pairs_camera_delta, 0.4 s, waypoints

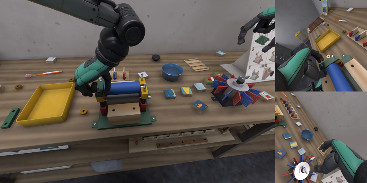R 397 -163 386, -2 70 71, -53 -62 59, 57, tips 15 11 125, 24 82 126, 6 83 126, -10 40 66, -21 40 59. L -127 -2 364, -1 68 74, 100 -5 6, 34, tips 15 -22 124, 23 -72 126, 7 -71 125, -10 -41 66, -22 -39 59. Base. Head -7 36. Camera 395, 2 -70 -71

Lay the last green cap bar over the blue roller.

R: position x=+0 y=+0 z=+0 grip=+1 thumb thumb_x=+0 thumb_y=-1 thumb_z=+0 middle middle_x=+0 middle_y=+0 middle_z=+0 ring ring_x=+0 ring_y=+0 ring_z=+0 little little_x=+0 little_y=+0 little_z=+0 | L: position x=-9 y=-36 z=-36 rotation rx=+0.0 ry=+2.8 rz=+3.3 thumb thumb_x=+0 thumb_y=+0 thumb_z=+0 index index_x=+0 index_y=+0 index_z=+0 middle middle_x=+0 middle_y=+0 middle_z=+0 ring ring_x=+0 ring_y=+0 ring_z=+0 little little_x=+1 little_y=+0 little_z=+1 | base forward=+0 left=+0 turn_left=+0.0 | head pan=-0.1 tilt=+0.0
